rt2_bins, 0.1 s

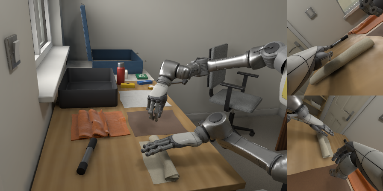R 676 -208 84, 6 6 -100, 71 70 9, 26, tips 15 29 134, 26 71 135, 7 72 135, -11 43 71. L 696 9 7, 36 -2 -93, -93 4 -37, 39, tips 31 -105 101, 29 -155 105, 5 -166 110, -19 -157 105. Base. Camera 990 695 551, -24 -90 -36, -97 24 5

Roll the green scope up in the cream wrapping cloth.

0 128 128 128 128 128 128 190 128 128 128 128 128 128 128 128 128 128 128 128 126 128 128 128 128 128 159 128 128 128 128 128 128 128 128 128 128 128 128 128 128 128
